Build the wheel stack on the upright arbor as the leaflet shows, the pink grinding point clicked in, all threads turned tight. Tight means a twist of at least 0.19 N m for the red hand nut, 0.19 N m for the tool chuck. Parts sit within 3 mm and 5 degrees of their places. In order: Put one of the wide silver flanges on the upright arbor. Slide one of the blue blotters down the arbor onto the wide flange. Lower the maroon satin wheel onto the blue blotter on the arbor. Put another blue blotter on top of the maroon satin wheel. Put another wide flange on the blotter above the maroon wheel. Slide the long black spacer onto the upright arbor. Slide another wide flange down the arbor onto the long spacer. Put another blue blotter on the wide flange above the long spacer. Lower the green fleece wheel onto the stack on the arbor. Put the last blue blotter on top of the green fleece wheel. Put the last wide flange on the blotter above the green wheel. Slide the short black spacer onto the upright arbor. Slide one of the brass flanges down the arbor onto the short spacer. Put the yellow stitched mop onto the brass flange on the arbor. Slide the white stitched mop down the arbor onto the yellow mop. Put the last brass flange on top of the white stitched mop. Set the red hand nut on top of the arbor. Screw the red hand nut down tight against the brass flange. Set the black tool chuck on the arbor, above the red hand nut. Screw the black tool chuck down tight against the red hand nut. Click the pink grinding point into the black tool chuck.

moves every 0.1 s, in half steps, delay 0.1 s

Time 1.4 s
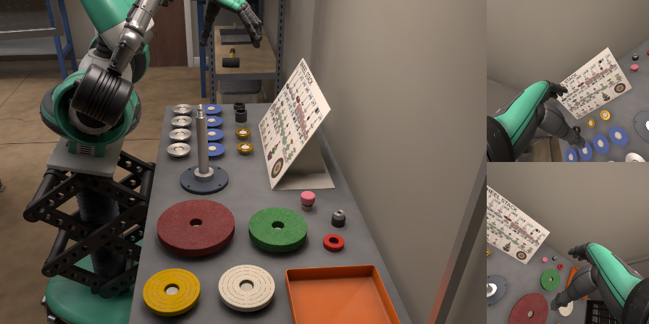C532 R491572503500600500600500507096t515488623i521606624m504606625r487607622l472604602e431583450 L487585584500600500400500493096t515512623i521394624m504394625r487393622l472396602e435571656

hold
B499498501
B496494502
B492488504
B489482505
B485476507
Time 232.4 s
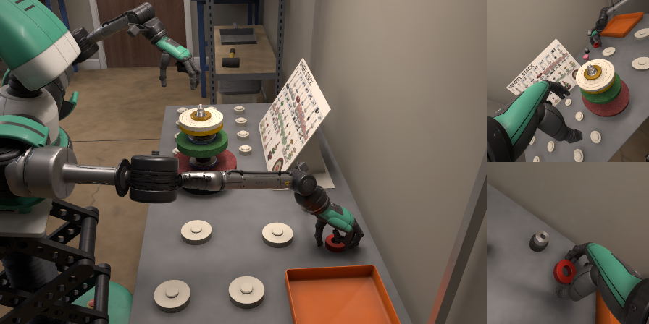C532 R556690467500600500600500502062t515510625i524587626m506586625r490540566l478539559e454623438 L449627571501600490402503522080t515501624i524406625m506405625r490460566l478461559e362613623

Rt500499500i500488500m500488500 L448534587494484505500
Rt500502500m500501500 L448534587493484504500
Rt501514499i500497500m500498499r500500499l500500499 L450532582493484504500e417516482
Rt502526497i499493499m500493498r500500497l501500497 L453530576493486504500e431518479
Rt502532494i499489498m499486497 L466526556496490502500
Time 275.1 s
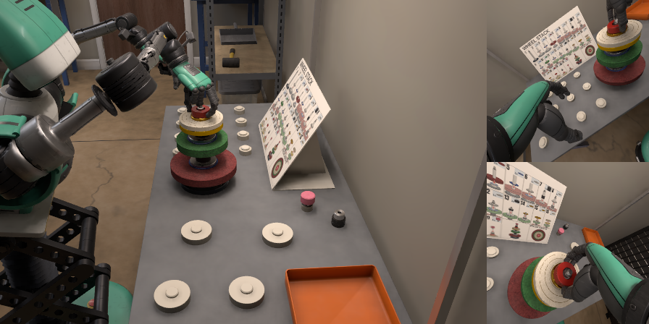C532 R469633540500600500586500449047t504515623i524578625m505578625r490543556l478542551e439583467 L432639599499598483400500505080t515501624i524406625m506405625r490460566l478461559e328619617

Rt508491501i500507500m501509500r501496503l501498505
Rt507494501i500504500r500499505l500499503
Rt505499501m501502500r500499503l501498504
R499500498500492500500t503501500i500499500r500501505l501498503
R499498498502466499500m500498500
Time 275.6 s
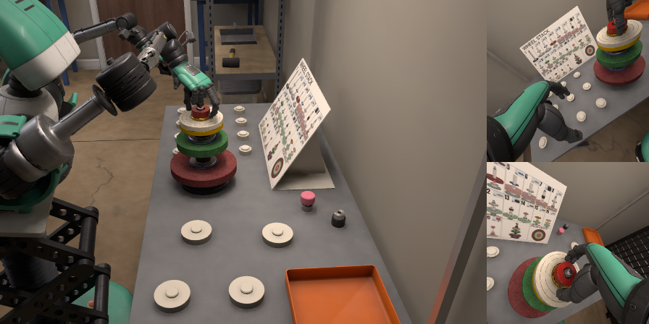C532 R469633540500600500586500450062t513508624i524585625m506586625r490541561l478539556e439583467 L432639599499598483400500505080t515501624i524406625m506405625r490460566l478461559e328619617

R500498500502440499500t501501500r500501503l500500502
R502498499500428500500r500500502
R501500497500436500500l500500501
R499500498500464500500l500500501
R498498501500488500500r500499501
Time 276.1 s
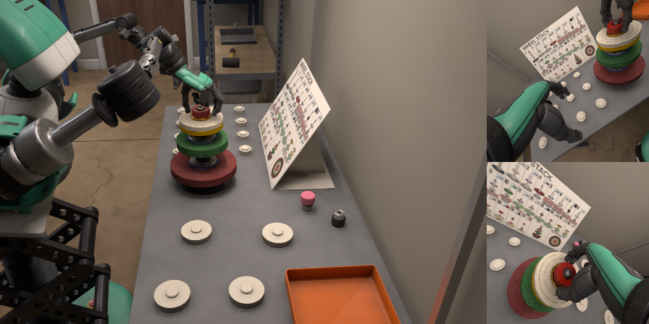C532 R469633540500600500600500494060t514509624i524584625m506585625r490541565l478539558e443583455 L432639599499598483400500505080t515501624i524406625m506405625r490460566l478461559e328619617

hold
Rt501504500i500496500m500496500
Rt501510500i500490500m500490500
R499500498t500512500i500488500m500488500
Rt500504500i500498500m500498500
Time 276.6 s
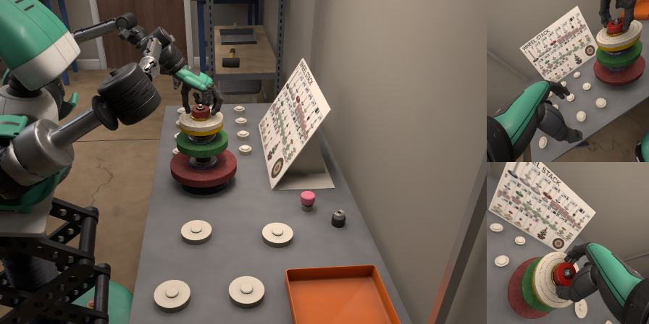C532 R468633540500600500600500499049t515514624i524578625m506578625r490540566l478539559e444584454 L432639599499598483400500505080t515501624i524406625m506405625r490460566l478461559e328619617

Rt501513498i499496499m500496498r500500498l501501499
Rt502525494i499491498m500491496r500500497l501501497
R500500500t502529493i499487498m500487496
Rt502530492i499484497m499484496r500500497l501500497
Rr500500497
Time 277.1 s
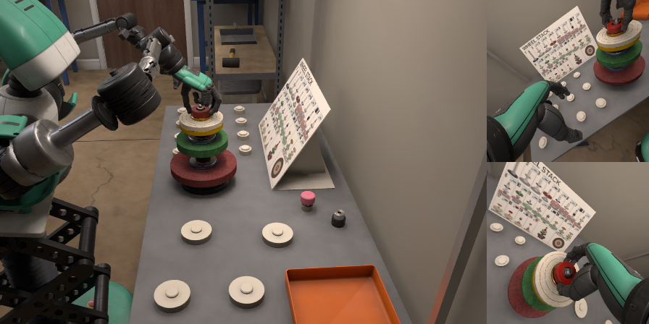C532 R468633540500600500600500499045t515517624i524577625m506577625r490540563l479540556e444584454 L432639599499598483400500505080t515501624i524406625m506405625r490460566l478461559e328619617

Rt502530492l500500498
Rr500500497l500500498
R500500500500504500500
R500500500500518500500r500501497l500501498
R502500499500530500500e490492523
R502500499500536500500
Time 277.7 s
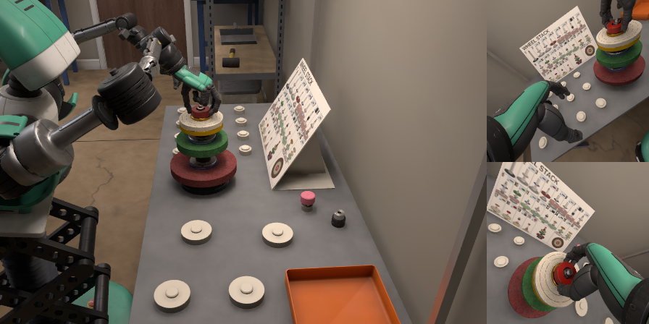C532 R468633540500600500600500494044t514517624i524576625m506577625r490540559l479540553e443584455 L432639599499598483400500505080t515501624i524406625m506405625r490460566l478461559e328619617

R501500497500536500500t507531492m500485496r499501499l500501499
R501500497500538500500
R500500496500538500500t513530492m499484495l500501499
R500498496500538500500t516531492i496487497r500501499
R499498498500534500500
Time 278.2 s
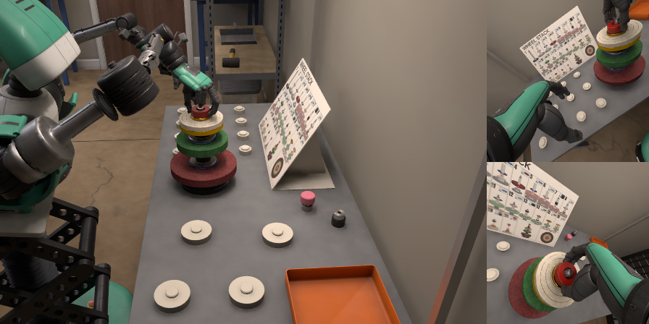C532 R469633540500600500593500464043t506518623i526574625m507577625r490542557l478541551e441583463 L432639599499598483400500505080t515501624i524406625m506405625r490460566l478461559e328619617

R500498500500522500500t519531492i496486497m499485496r500502499
hold
Rt521531492i496484497m500487497
hold
Rt514521496i498489498m500492498
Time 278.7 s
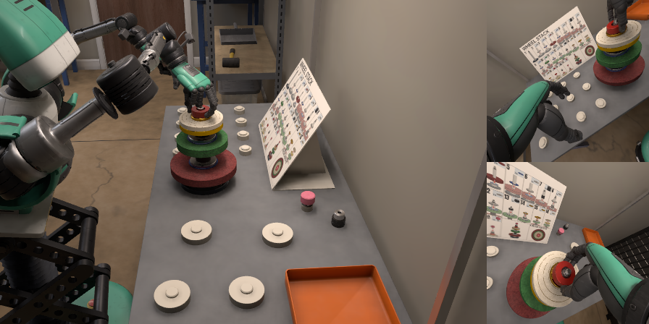C532 R468633539500600500587500450043t507518624i524576625m506575625r490543556l478542551e440584466 L432639599499598483400500505080t515501624i524406625m506405625r490460566l478461559e328619617

Rt503505500i500497500m499498500
R504496507t499499500i501500500m499501500
Rt500499500i500501500m500501500
Rt501499500i500502500m500502500
R499498503t501499500i500503500m500502500
Rt504493500i500507500m500507500r500499502l500499501
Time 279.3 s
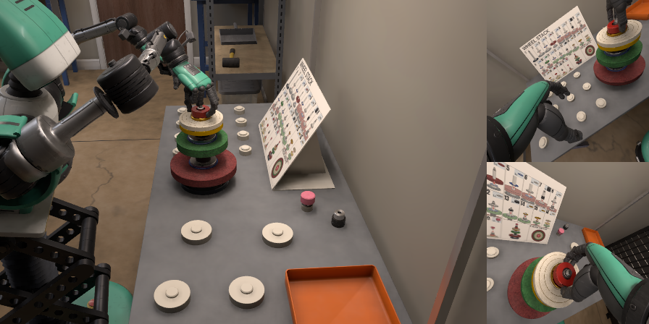C532 R469633540500600500586500450048t506515624i525578625m506578625r490543556l478542551e440584467 L432639599499598483400500505080t515501624i524406625m506405625r490460566l478461559e328619617

Rt507489500i500509500m501512500r500498506l500500503
Rt507493501i499506500m501509500r500499504l500499503
Rm500502500r500497504l501498506
R499494498t503501500r500498504
R500478496m500498500l500500503
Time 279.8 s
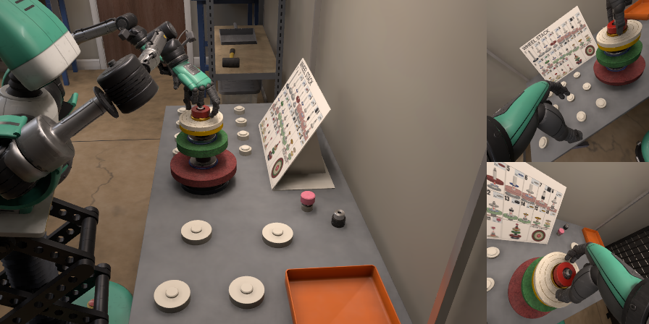C532 R469633540500600500586500450067t513506624i524586625m506588625r490541561l478540555e440584467 L432639599499598483400500505080t515501624i524406625m506405625r490460566l478461559e328619617

R503462487t501501500l500500502e492480488
R505460470500498500500r500500502e491468469
R508466455503492501500e492460446
R510478445504480500500e504472424
R512490440504470500500r500501501e512488406
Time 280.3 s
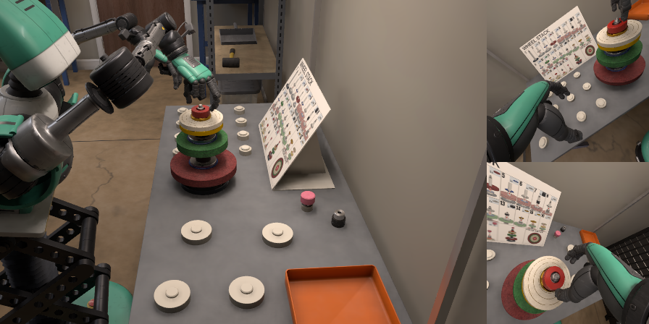C532 R470624533500600501588501453064t515507624i524586625m506586625r490540565l478539559e438577456 L432639599499598482400500505080t515501624i524406625m506405625r490460566l478461559e328619617

R514504435504464500500e516502395
R514508427507464501500e511510386
R517516419507466501500
R519518414506466499500
R518520412506464499500
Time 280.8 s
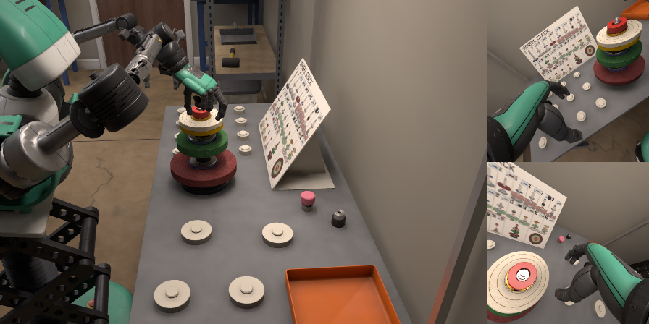C532 R473626517499600506598502480064t515507624i524586625m506586625r490540566l478539559e441579433 L432639599499598482400500505080t515501624i524406625m506405625r490460566l478461559e328619617

R517522410505464502500
R519522409505464502500
R520522411506464499500
R518520417506466499500
R515520420507466501500
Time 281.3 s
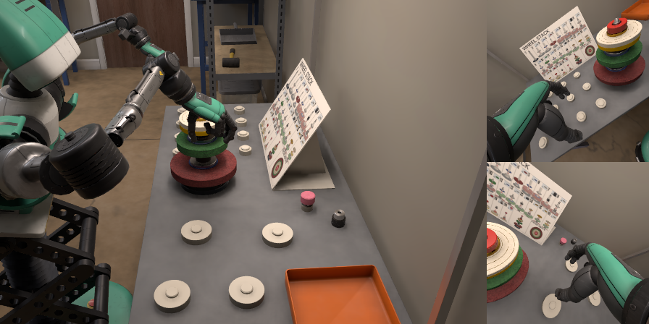C532 R478632494497599511599502513064t515507624i524586625m506586625r490540566l478539559e436593401 L432639599499598482400500505080t515501624i524406625m506405625r490460566l478461559e328619617

R514518427507464501500
R515516434506466499500
R513514442504472500500
R510514450503480501500
R509514460502488499500
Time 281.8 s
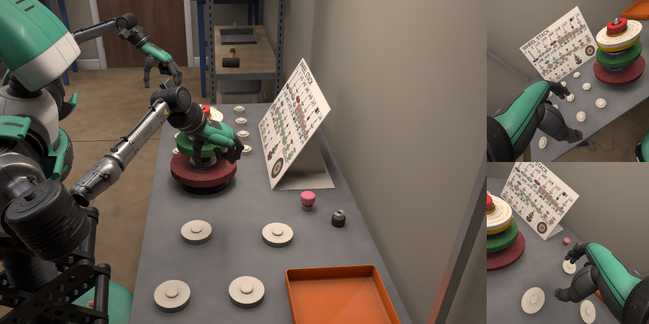C532 R482636474492599515590500543064t515507624i524586625m506586625r490540566l478539559e422608382 L432639599499598482400500505080t515501624i524406625m506405625r490460566l478461559e328619617

R505514470500496500500
R503510485
hold
R500500500
hold
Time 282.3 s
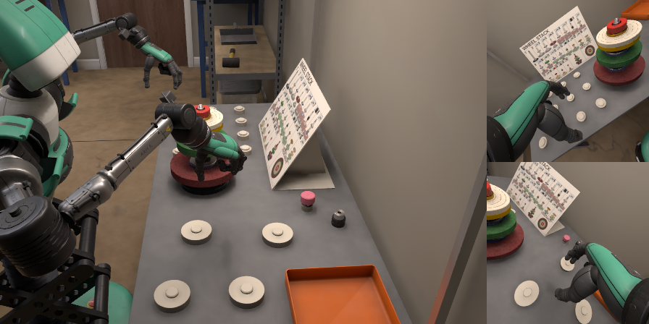C532 R484639469492598515589500546064t515507624i524586625m506586625r490540566l478539559e420609380 L432639599499598483400500505080t515501624i524406625m506405625r490460566l478461559e328619617

B501500500
B507502501
B517505502
B525507503
B529508503
B528508503
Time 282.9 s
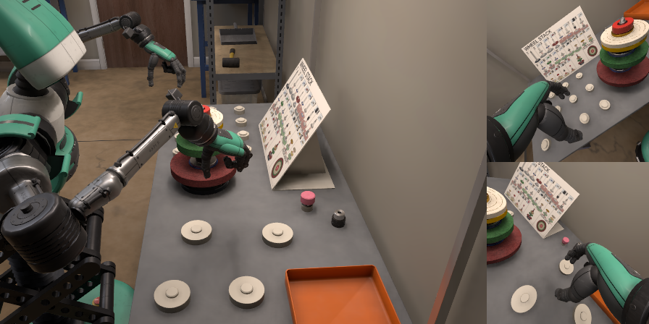C532 R489639473492598515589500546064t515507624i524586625m506586625r490540566l478539559e426609384 L436639602500598483400500505080t515501624i524406625m506405625r490460566l478461559e333619620

B521507502
B511504501
hold
hold
hold
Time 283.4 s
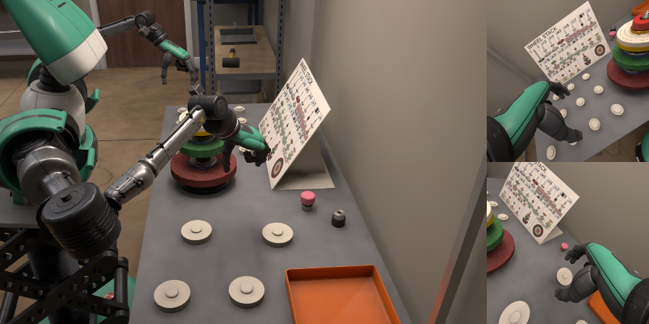C532 R497639479492599515588500547064t515507624i524586625m506586625r490540566l478539559e435609389 L444639608499598482400500504080t515501624i524406625m506405625r490460566l478461559e341619625

hold
hold
hold
hold
hold
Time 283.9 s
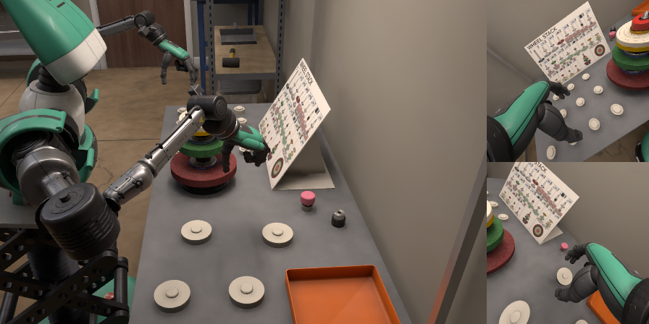C532 R497639478492598515588500547064t515507624i524586625m506586625r490540566l478539559e435609389 L444639608499598482400500504080t515501624i524406625m506405625r490460566l478461559e341619625

hold
R508484498
R521470498t500502500i500497500m500497500
R551480503497506499500t500503500i500498500m500498500
R579506509495512498500t501513499i500494500m500494499r500500498l501500499
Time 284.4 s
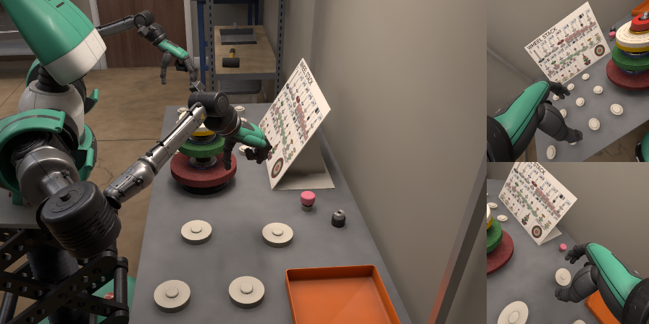C532 R499636478492598515588500547063t515507624i524586625m506586625r490540566l478539559e436609390 L444639608499598483400500504080t515501624i524406625m506405625r490460566l478461559e341619625

R594534512492514497500t500503500i500498500m500498500r500499500l501500500
R596548516492514497500t500509499i500494499m500494499r500500499e551490546
R594554517494514496500t500496500i500501500m500501500r500500501l500500501
R591554516493514495500
R591558516493514495500m500503501
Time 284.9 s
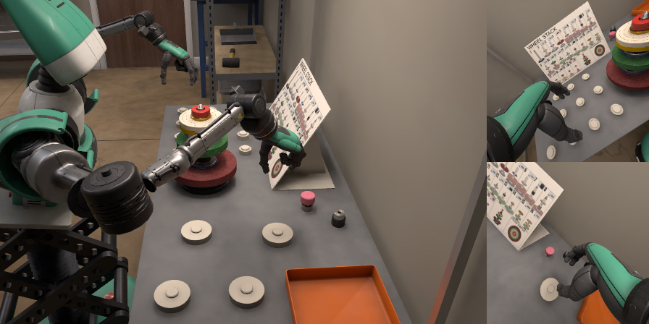C532 R522644481494599510593502537048t515516624i524579625m506580625r490540565l479539559e448606401 L444639608499598483400500504080t515501624i524406625m506405625r490460566l478461559e341619625

R592558518494514496500
R592558518494512496500e545512569
R591558516493512495500e544512576
R591558516493516495500e542518586
R590558517493516495500e537526594
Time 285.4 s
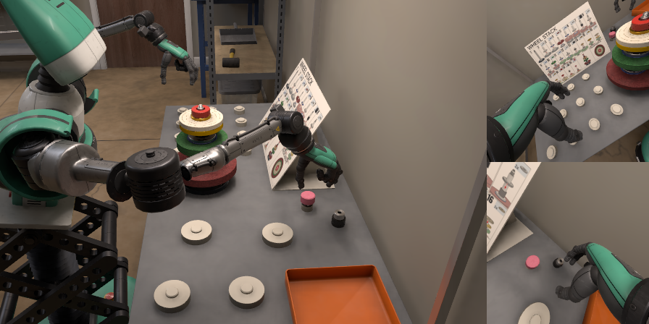C532 R546658485497600504596502526056t515512624i524582625m506583626r490540566l479539560e461609419 L444639608499598483400500504080t515501624i524406625m506405625r490460566l478461559e341619625

R581552517495512494500
R567548513495508496500
R539540507
R517532503
R504518498
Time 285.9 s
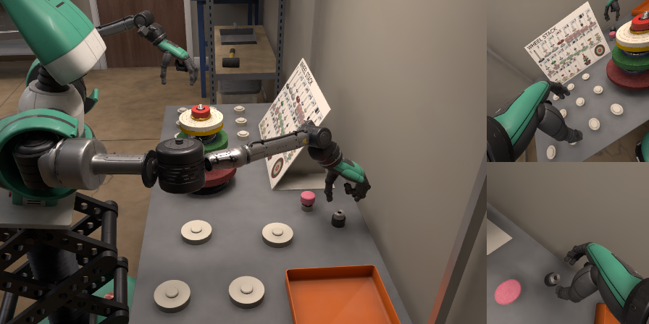C532 R564672489499600500598501517056t515511624i524582625m506583626r490540566l479539560e468617441 L444639608499598483400500504080t515501624i524406625m506405625r490460566l478461559e341619625

hold
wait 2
R500500500
hold
hold
R497520499
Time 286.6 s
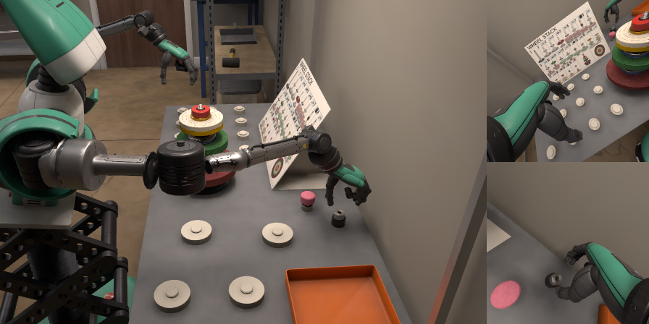C532 R565674489500600500598500517056t515511624i524582625m506583626r490540566l479539560e468618441 L444639608499598483400500504080t515501624i524406625m506405625r490460566l478461559e341619625

R494542496
R493554495
R495554496
R497550499
R499540498
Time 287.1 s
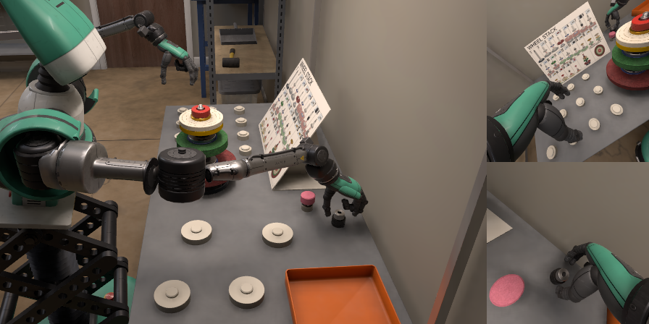C532 R564684488500600500598500517056t515511624i524582625m506583626r490540566l479539560e467622440 L444639608499598483400500504080t515501624i524406625m506405625r490460566l478461559e341619625

R500522500
hold
hold
Rt500504500i500497500m500497500
Rt500509500i500492500m500491500
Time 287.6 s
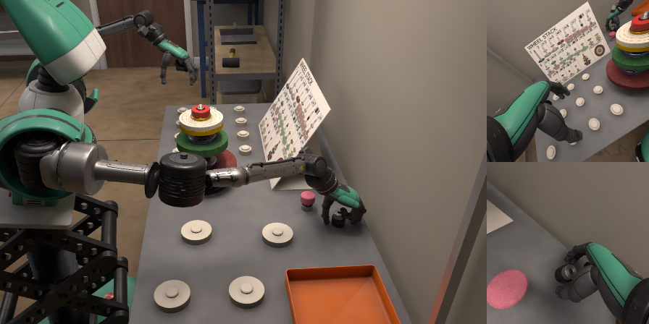C532 R564690488500600500598500517056t515512624i524582625m506583626r490540566l479539560e467625441 L444639608499598483400500504080t515501624i524406625m506405625r490460566l478461559e341619625

Rt500513500i500488500m500488500
Rt500511500i500488500m500488500
Rt500510500i500488500m500488500
Rt500502499i500500499m500500499r500500499
Rt501511497i499497498m500498497r500500497l500500498
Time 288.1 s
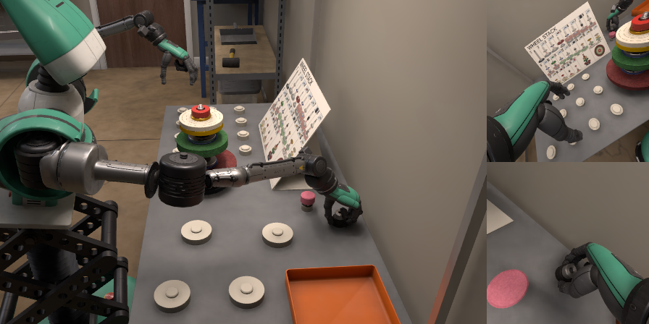C532 R564689488500600500598500517030t515523625i524569626m506567626r490540566l479539560e467625441 L444639608499598483400500504080t515501624i524406625m506405625r490460566l478461559e341619625

Rt502521494i498492497m500494496
Rt502521494i499490498m500492497r500500497l501500497
Rt502522494i499486497m499488497r500500497
Ri498485497r500500497l501501498
Rt502522493i498485496r500500497l500500498
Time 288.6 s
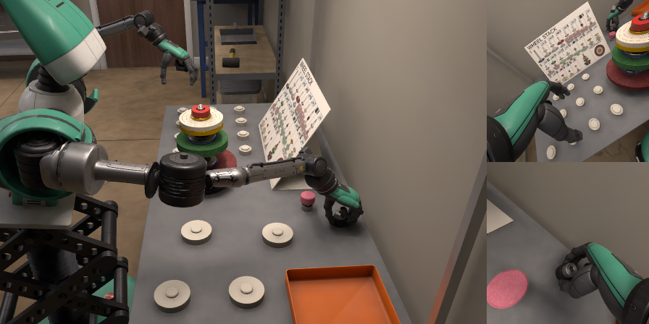C532 R564690488500600500598500517028t515525624i524569625m506567625r490540561l479540556e467625441 L444639608499598483400500504080t515501624i524406625m506405625r490460566l478461559e341619625

Rt502523493r500500497l500500498
Rl500500498
Rr500501497l500501498
R498496501
R498484501
R498468501r499501499l500501498e501476493
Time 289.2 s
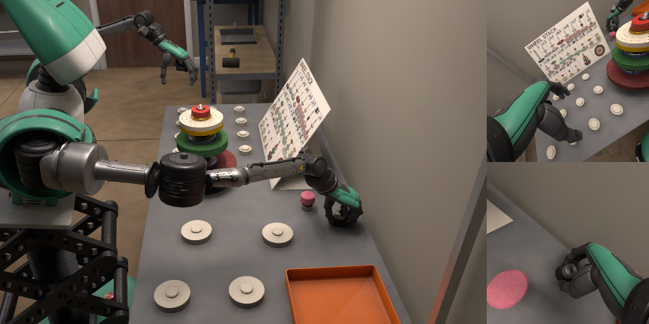C532 R563690488500600500598500517028t515525624i524569625m505567625r490541557l479541553e467625441 L444639608499598483400500504080t515501624i524406625m506405625r490460566l478461559e341619625

R489448505
R479438511
R471446513500490500500r500502499
R469462514500480500500
R470472516500470500500
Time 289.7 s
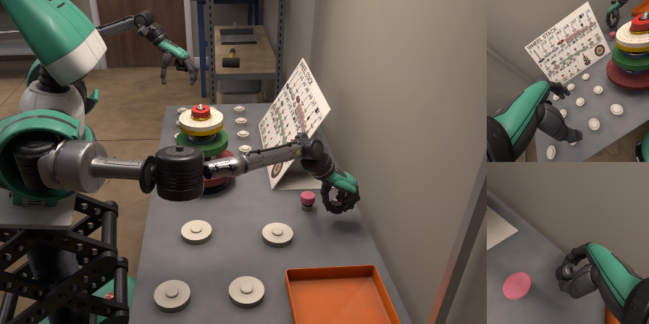C532 R559678490500600500598500522028t515525624i524569625m505567625r490543556l478542551e466617434 L444639608499598482400500504080t515501624i524406625m506405625r490460566l478461559e341620625

R471474517500466500500
R469474518500462500500
R467472519501462502500
R463470519501462502500
R459470521501462502500e492492480
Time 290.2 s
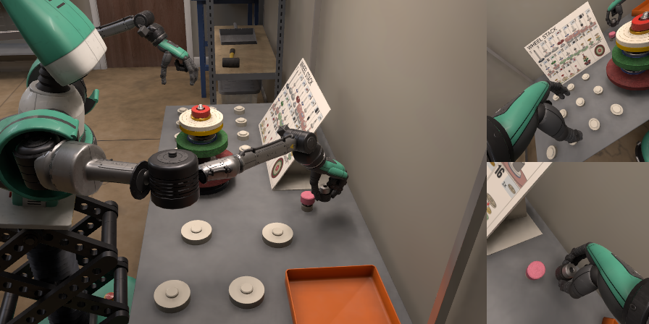C532 R551671495500600500586500551028t515525624i524569625m505567625r490543556l478541551e465616428 L444639608499598482400500504080t515501624i524406625m506405625r490460566l478461559e341620625

R456470523500462500500e493490481
R456468523500462500500
R454468524501462502500
R455468526501462502500
R455468526501462502500
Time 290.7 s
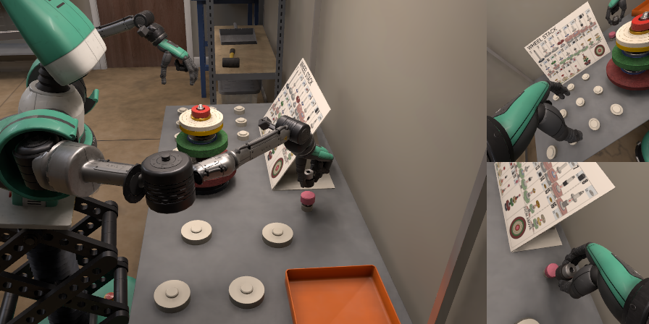C532 R541664500500600500566500575028t515525624i524569625m505567625r490543556l478541551e464615424 L444639608499598483400500504080t515501624i524406625m506405625r490460566l478461559e341620625

R453468526501462502500
R454468524500462500500
R454466524500462500500
R454466524501460502500e502492508
R453468526501460502500e505490513
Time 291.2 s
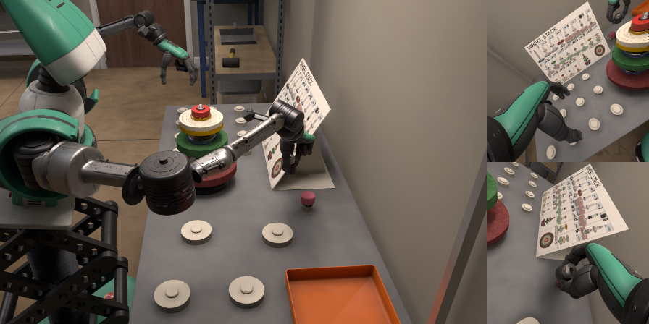C532 R527656507501600500533500594028t515525624i524569625m505567625r490543556l478541551e463615424 L444639608499598483400500504080t515501624i524406625m506405625r490460566l478461559e341619625

R455468526500462500500e506492515
R455468526500462500500e503494514
R454468524501462502500
R454466524501462502500
R454468524501462502500m501491497
